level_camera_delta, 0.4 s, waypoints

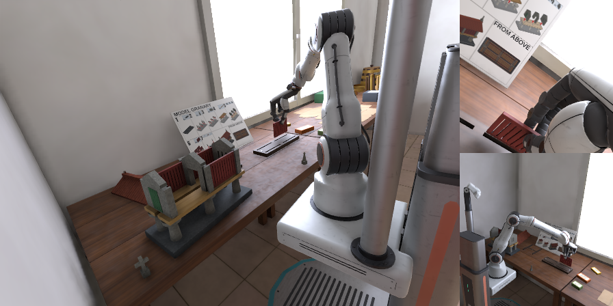R 239 336 1205, -3 100 2, -68 -4 73, 0, tips 21 55 176, 33 76 178, 9 76 177, -14 58 81, -31 59 73. Base. Camera 1255, -5 38 92, 99 13 0

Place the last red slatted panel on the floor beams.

R461426460500499500499t503521492i498489496m499490495r500502498l500501499 B500500500
